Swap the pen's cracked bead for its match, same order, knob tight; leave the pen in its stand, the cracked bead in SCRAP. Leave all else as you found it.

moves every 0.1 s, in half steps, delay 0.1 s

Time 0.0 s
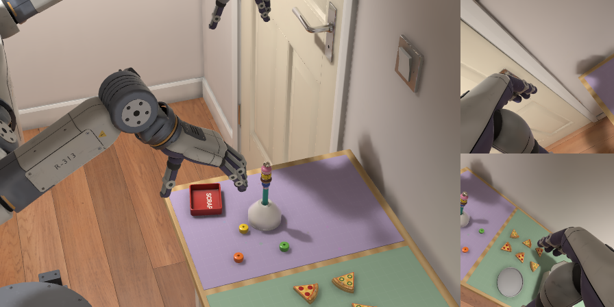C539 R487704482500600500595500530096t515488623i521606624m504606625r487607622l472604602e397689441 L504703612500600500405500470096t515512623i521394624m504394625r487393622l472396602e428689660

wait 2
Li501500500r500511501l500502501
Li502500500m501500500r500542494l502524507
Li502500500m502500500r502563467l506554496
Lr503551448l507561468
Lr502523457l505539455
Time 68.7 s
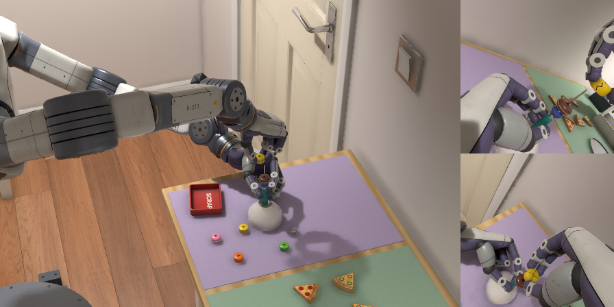C539 R513746552500600500582500558013t516531624i523560625m507558626r489543556l478542551e443670478 L517773552510521403400500490006t515465625i524445626m507443625r490457556l478458551e420769642

R424558531500488500500e506514494
R430582530500488500500e522532496
R435598528500486500500e534542500
R439602527501486502500e539550505
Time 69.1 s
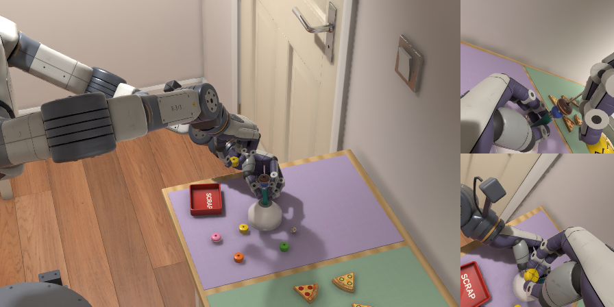C539 R499755557500600500577500564013t516531624i523560625m507558626r489543556l478542551e444672476 L517773552510521403400500490006t515465625i524445626m507443625r490457556l478458551e420769642

R444598523500488500500e538548509
R448592522500488500500e537550512
R460570518502490499500e530544510
R471548513
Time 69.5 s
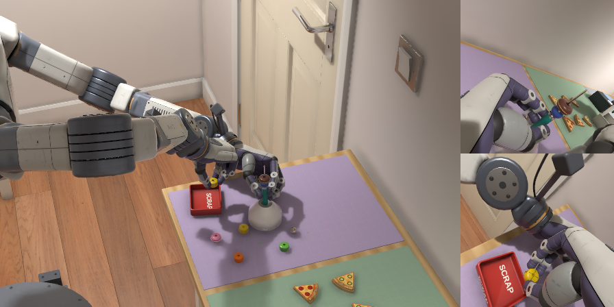C539 R488774562500600500572500570013t516531624i523560625m507558626r489543556l478542551e451681478 L517773552510521403400500490006t515465625i524445626m507443625r490457556l478458551e420769642

R485524507
hold
R500500500500498500500
R500500500
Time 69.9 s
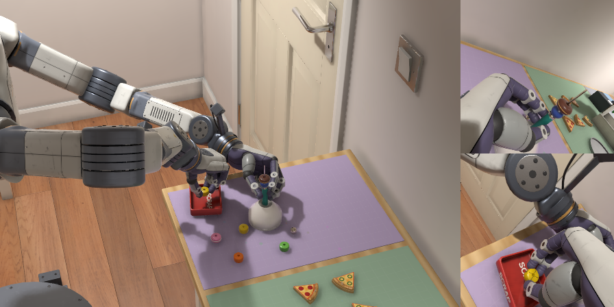C539 R484781564500600500570500571013t516531624i523560625m507558626r489543556l478542551e454686478 L517773552510521403400500490006t515465625i524445626m507443625r490457556l478458551e420769642

hold
hold
hold
R500510500
R500522500 Lt504481493
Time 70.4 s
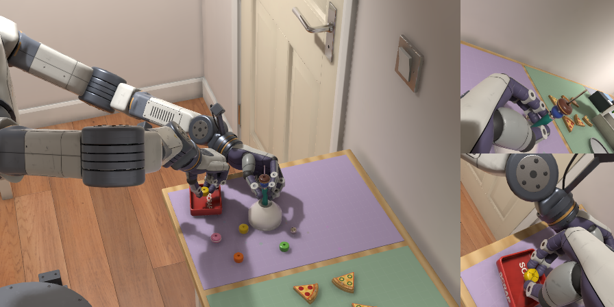C539 R484781564500600500569500572013t516531624i523560625m507558626r489543556l478542551e454686478 L517773552510521403400500490006t515465625i524445626m507443625r490457556l478458551e420769642

R500532500
R500530500
R500520500
hold
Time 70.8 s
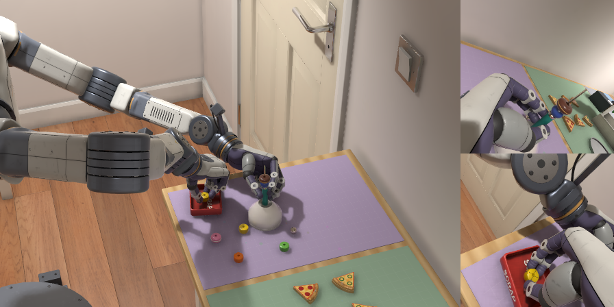C539 R484785564500600500569500572013t516531624i523560625m507558626r489543556l478542551e456690479 L517773552510521403400500490006t516465625i524445626m507443625r490457556l478458551e420769642

hold
R500500500
hold
Rt499506499i500498500m499497499
Rt500499500i500499500m500499500
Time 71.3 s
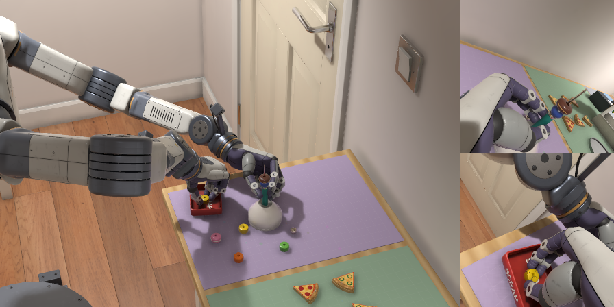C539 R484786564500600500569500572013t516531624i523560625m507558626r489543556l478542551e456691479 L517773552510521403400500490006t516465625i524445626m507443625r490457556l478458551e420769642

R500498500t500498500i500502500m500502500
Rt500496500i500504500m501504500
R500490500t500492500i500510500m500513500r500499502l500499501
R500476500t500493500i500508500m500511499r501497503l500499504
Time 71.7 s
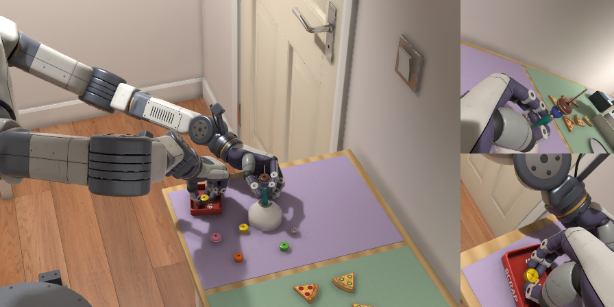C539 R484786564500600500569500572018t515529624i524562625m507560626r489543556l478542551e456691478 L517773552510521403400500490006t516465625i524445626m507443625r490457556l478458551e420769642

R500452500500506500500t500497500r500498506l500499503
R500426500500514500500m500502500r500499504l501499505
R500402500500528500500r500500503l501500503
R500388500498542501500m500499500r500500502l500500503
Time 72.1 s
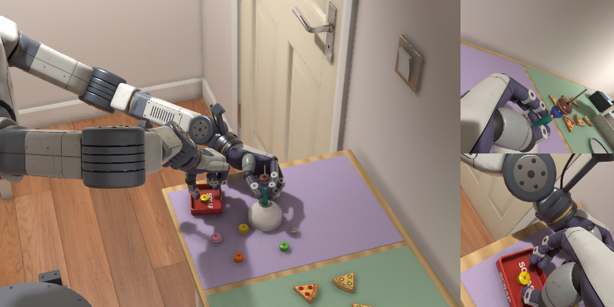C539 R484778564500600501572500569033t515523624i524570625m507571625r490540561l478540555e453685478 L517773552510521403400500490006t516465625i524445626m507443625r490457556l478458551e420769642

R500382500498554501500r500500502l500500502
R503380497498560501500r500500502e463434515
R512392486500560500500r500500502e472462504
R530410468500558500500r500500502l501500501e479480492
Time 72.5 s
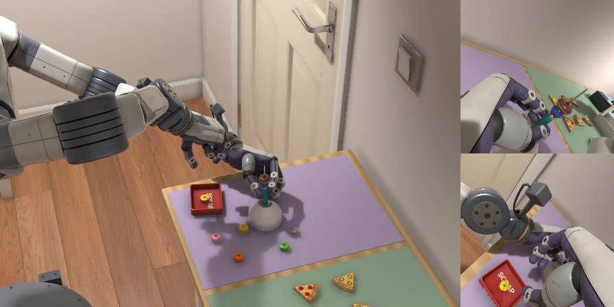C539 R485757564500600500590500543032t515523624i524570625m507570625r490540564l478540558e446672479 L517773552510521403400500490006t516465625i524445626m507443625r490457556l478458551e420769642

R552440444500558500500e484490488
R570466427500558500500l501499501e489496491
R574498421498558501500e499504496
R573522424498558501500
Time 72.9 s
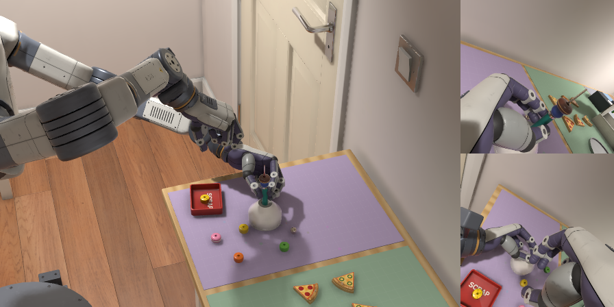C539 R493743555500600501600500506032t515523624i524570625m507570625r490540566l479540559e443669477 L517773552510521403400500490006t516465625i524445626m507443625r490457556l478458551e420769642

R559552440498556501500
R540580461499558498500e543520539
R521604479499558498500e563544548
R508616491499560498500e570554558
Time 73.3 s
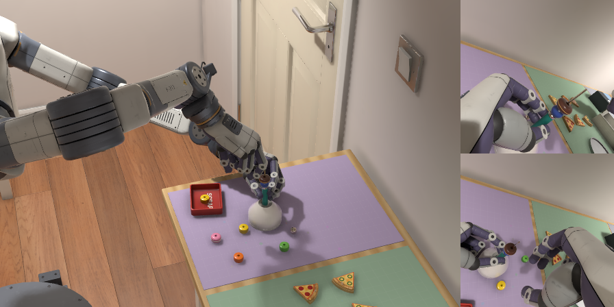C539 R505754542500600500593500464032t515523624i524570625m507570625r490540566l479539560e450674483 L517773552510521403400500490006t516465625i524445626m507443625r490457556l478458551e420769642

R501618498500558500500e566554568
R500612500500556500500e558550574
R499594502500548500500e546548563
R499568502500536500500
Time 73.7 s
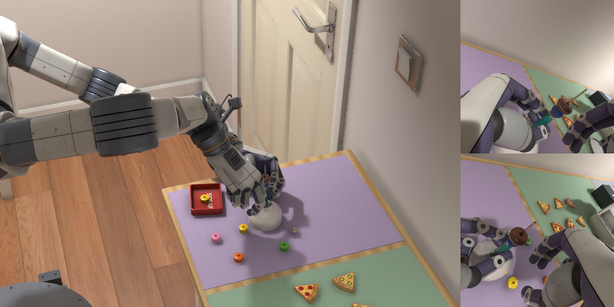C539 R505773541500600500577500436032t515523624i524570625m507570625r490540566l479539560e459681492 L517773551510521403400500490006t516465625i524445626m507443625r490457556l478458551e420769642

R500540500500522500500
R500518500500510500500
hold
hold
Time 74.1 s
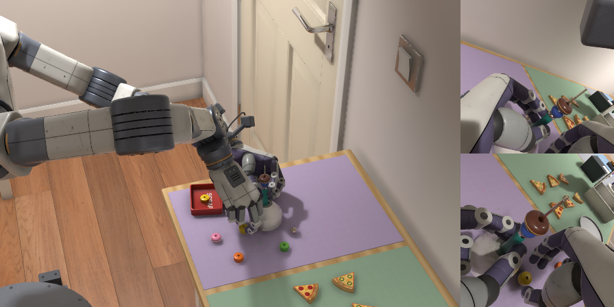C539 R505783541500600500564500423032t515523624i524570625m507570625r490540566l479539560e464687498 L517773552510521403400500490006t516465625i524445626m507443625r490457556l478458551e420769642

hold
R500510500t500505500i500495500m500495500
R500520500
R500526500t500505500i500495500m500495500
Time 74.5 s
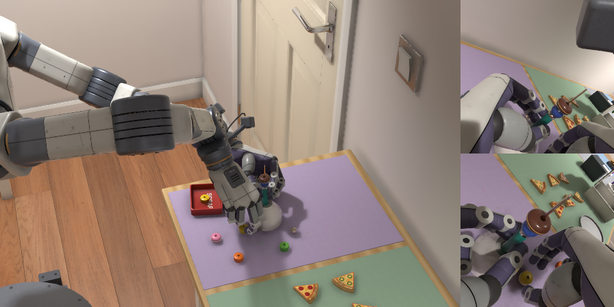C539 R505784542500600500564500423028t515525624i524568625m507568625r490540566l479539560e464687499 L517773552510521403400500490006t516465625i524445626m507443625r490457556l478458551e420769642

R501522502t500505500i500495500m500495500
Ri500495500m500495500
Rt499504500i500495500m500495500
Rt499502500i500494500m500497500
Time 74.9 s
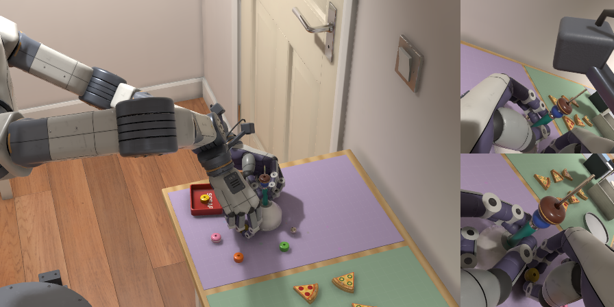C539 R505787542500600500564500423017t516530625i524562626m507562625r490540566l479539560e465689500 L517773552510521403400500490006t516465625i524445626m507443625r490457556l478458551e420769642

Ri500499500m500499500
Rt501506498i499498499m499497499l500500499
Rt502511497i499497498m499495498r500500497l500500497
Rt501509498m500496498
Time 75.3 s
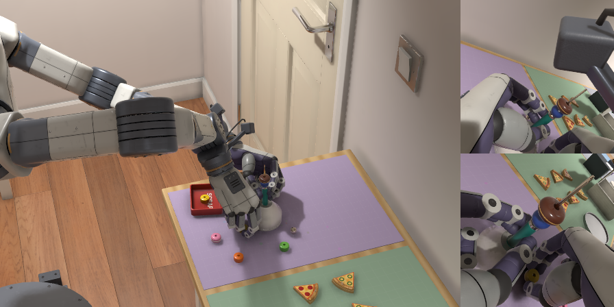C539 R505787542500600500564500423015t515531625i524560626m506561626r490540566l479539559e465689500 L517773552510521403400500490006t516465625i524445626m507443625r490457556l478458551e420769642

Rt501509498i499495499m500495498r500500497l501500497
Rr500500497l501501497
hold
Rr500500497l500500498
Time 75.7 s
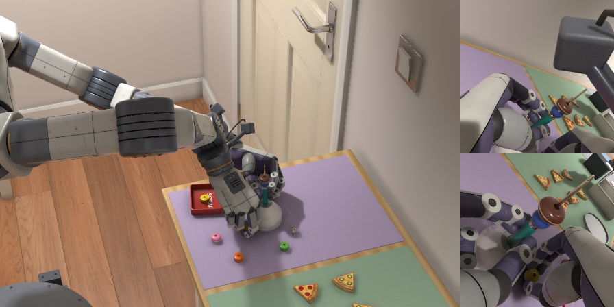C539 R505787542500600500564500423014t515532625i523560626m506561626r490540561l479540555e465689500 L517773552510521403400500490006t516465625i524445626m507443625r490457556l478458551e420769642

R500498500r500501497l500500498
R500484500e497496490
R500464500500498500500
R500440500500486500500r500501499l500501499
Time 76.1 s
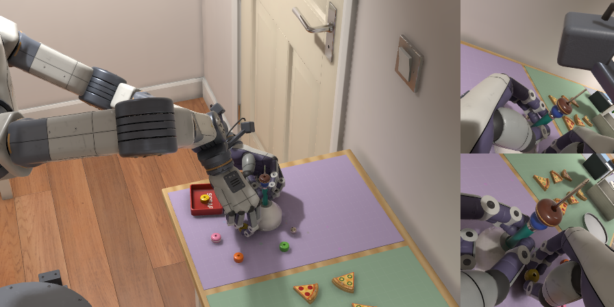C539 R505786542500600500564500423014t515532625i523560626m506561626r490540558l479540553e465689499 L517773552510521403400500490006t516465625i524445626m507443625r490457556l478458551e420769642

R500424500500470500500
R500418500500450500500
R500422500500438500500r500501499l500501499
R499426498500430500500
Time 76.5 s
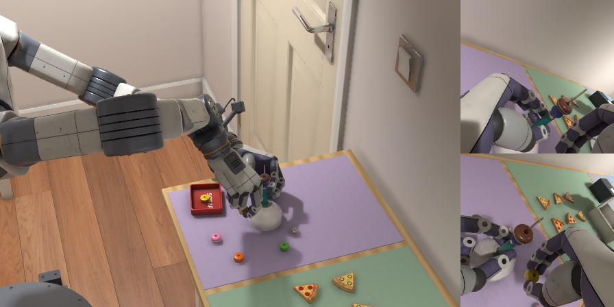C539 R505772542500600500579500439014t515532625i523560626m506561626r490541558l478541552e460682492 L517773552510521403400500490006t516465625i524445626m507443625r490457556l478458551e419768642

R500426500500428500500
R500428500500426500500
R501426502500426500500e447506420
R506428505500426500500t500509497r499501499
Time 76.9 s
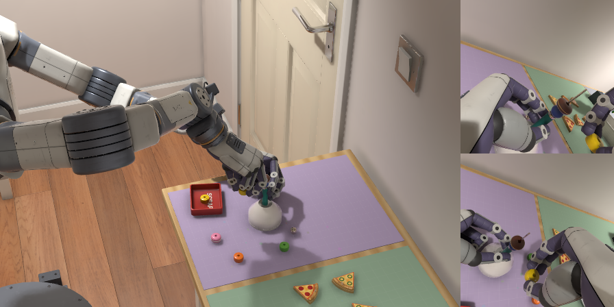C539 R505758542500600500598500482014t515532625i523560626m506561626r490542557l478542551e449678478 L517773552510521403400500490006t516465625i524445626m507443625r490457556l478458551e420768642

R511430509500428500500
R524444518500430500500
R536458529500434500500
R541480533500438500500
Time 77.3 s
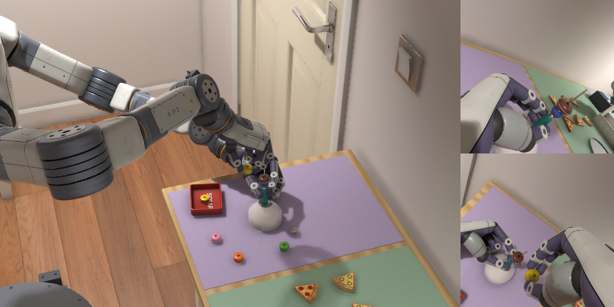C539 R508746544500600500596500528014t515532624i523560626m506561626r490543556l478542551e442680468 L517773552510521403400500490006t516465625i524445626m507443625r490457556l478458551e420768642

R541494533500446500500t501510497
R532510524502464499500t501512497i499495498m500494497
R521516515501482498500i499494498
R509514508499494498500
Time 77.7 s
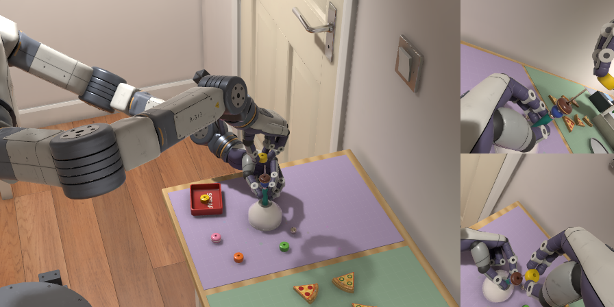C539 R516746550500600500583500556013t515532624i523559625m507560625r490543556l478542551e447682471 L517773552510521403400500490006t516465625i524445626m507443625r490457556l478458551e420768642

Rt501508498i500497499m500495499
R501500502500500500500
hold
R499500498i499496499m499495498
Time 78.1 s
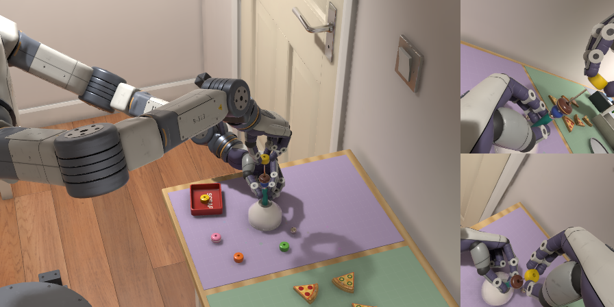C539 R516746551500600500582500557014t515532624i524560626m507561626r490543556l478542551e447682471 L517773552510521403400500490006t516465625i524445626m507443625r490457556l478458551e420768642

R499502498
R500504500
R500506500
R500508500
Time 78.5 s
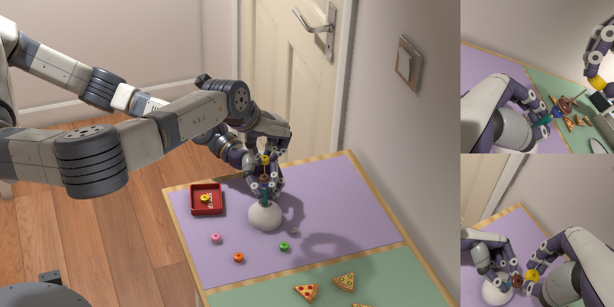C539 R516747550500600500582500557014t515532624i524560626m506561626r490543556l478542551e447683471 L517773552510521403400500490006t516465625i524445626m507443625r490457556l478458551e420768642

R500508500
R500510500
R500512500 Lt502482494i497510496m499506498
R500514500
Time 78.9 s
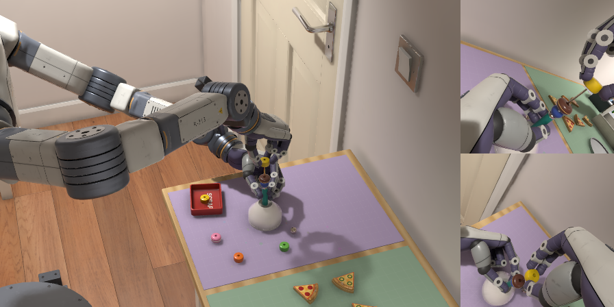C539 R516748550500600500582500557014t515532624i524560626m506561626r490543556l478542551e447683471 L517773552510521403400500490006t516465625i524445626m507443625r490457556l478458551e420768642

R500514500
R500514500
R500514500
R500514500
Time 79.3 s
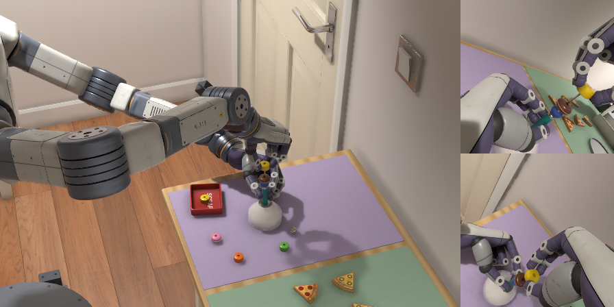C539 R516751550500600500582500557014t515532624i524560626m506561626r490543556l478542551e448684471 L517773552510521403400500490007t515465625i524444626m506443625r490457556l478458551e420768642

R500514500
R499512498
R500512500
R502512499
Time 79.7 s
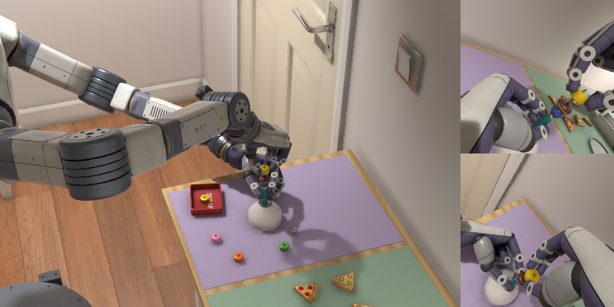C539 R516753550500600500582500557014t515532624i524560626m506561626r490543556l478542551e448684472 L517773552510521403400500490007t515465625i524444626m506443625r490457556l478458551e420768642

R502514499
R502514499
R500512500
hold
